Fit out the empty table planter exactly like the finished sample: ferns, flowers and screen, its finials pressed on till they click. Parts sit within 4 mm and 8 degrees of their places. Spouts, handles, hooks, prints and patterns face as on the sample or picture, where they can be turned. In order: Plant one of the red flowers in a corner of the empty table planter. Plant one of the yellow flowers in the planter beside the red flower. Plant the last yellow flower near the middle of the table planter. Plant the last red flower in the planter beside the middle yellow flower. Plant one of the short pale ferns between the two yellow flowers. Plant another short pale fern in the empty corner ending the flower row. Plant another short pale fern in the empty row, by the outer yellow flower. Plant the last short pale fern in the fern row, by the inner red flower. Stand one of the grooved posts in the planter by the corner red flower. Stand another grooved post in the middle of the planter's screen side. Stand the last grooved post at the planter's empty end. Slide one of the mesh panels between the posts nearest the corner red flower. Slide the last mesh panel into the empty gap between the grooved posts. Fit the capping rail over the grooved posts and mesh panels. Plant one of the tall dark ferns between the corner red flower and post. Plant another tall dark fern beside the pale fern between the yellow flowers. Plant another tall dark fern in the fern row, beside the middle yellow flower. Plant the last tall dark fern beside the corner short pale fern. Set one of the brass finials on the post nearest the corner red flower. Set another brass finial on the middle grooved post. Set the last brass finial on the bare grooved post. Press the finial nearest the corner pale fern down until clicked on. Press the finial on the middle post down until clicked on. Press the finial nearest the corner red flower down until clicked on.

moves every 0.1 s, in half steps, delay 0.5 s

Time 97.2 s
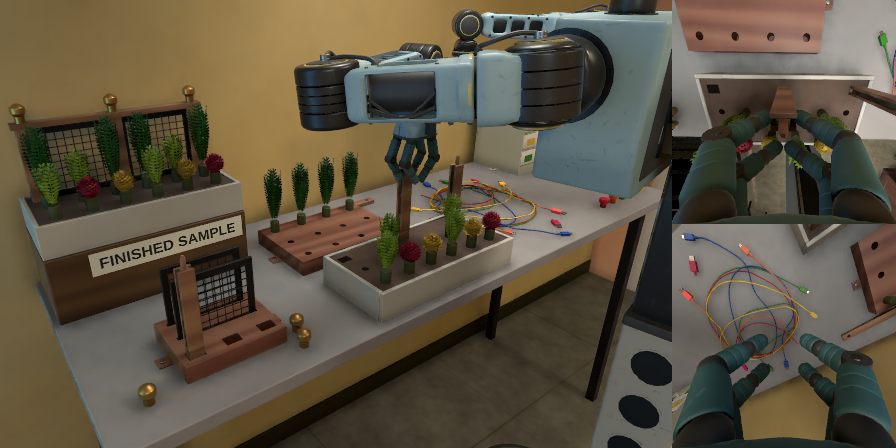C524 R577571576500600500401500488032t519476631i519524631m481524631r481476631e653519564 L539584500500600500580500560018t519517631i519482631m481491628r481508628e499531435

L502500498
hold
Lt500497499i500505498
Lt500499500i500499500
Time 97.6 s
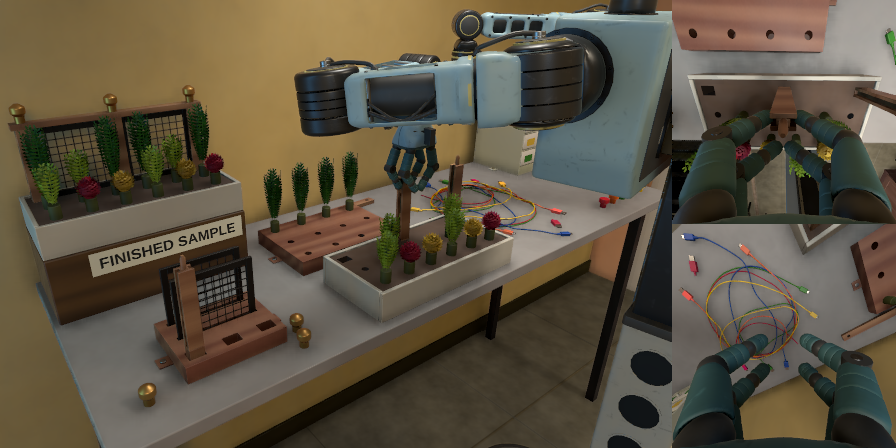C524 R577571576500600500401500488032t519476631i519524631m481524631r481476631e653519564 L539587500500600500580500560018t519517631i519482631m481491628r481508628e499532434

Lt500502500i500498500m500498500r500502500
Lt500504500i500496500m500495500r500505500
Lt500509500i500492500m500488501r500513501
Lt500509500i500492500m500487502r500514502
Lt500505500i500496500m500489502r500512502
Lm500493502r500508502
L500486496i500501500m500495501
L500466496m500497501
